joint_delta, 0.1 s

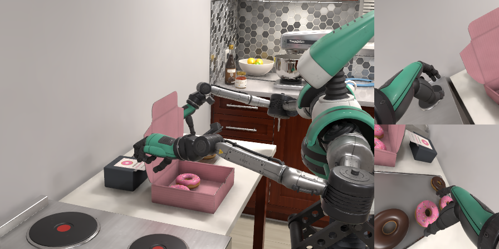R joints 60 59 -39 88 80 -70 -16, 586 -320 71, 1 1 -100, 83 55 1, 96, tips 15 -11 124, 24 104 125, 7 105 126, -10 40 66, -21 39 60. L joints 66 88 -51 116 82 -26 23, 561 288 212, 47 -34 -81, -82 17 -55, 34, tips 15 -22 125, 24 -71 126, 6 -71 125, -10 -40 66, -22 -39 60. Torso joints 233. Base. Camera 272 1388 681, 16 -94 -30, -99 -17 0

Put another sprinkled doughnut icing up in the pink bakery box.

R475499497497495526492500t500499500i500502500m500501500r500500499l500500499 L500500500500500500500499t500500500i500501500m500500500r500500500l501500500 B500500500
